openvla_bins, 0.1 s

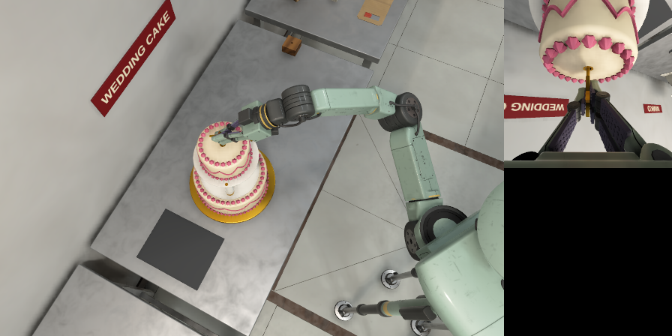R -83 -86 1030, -78 27 57, 6 93 -36, 5. Base. Camera 2097, -4 -36 -93

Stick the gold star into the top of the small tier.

128 128 128 128 128 128 66 128 128 128
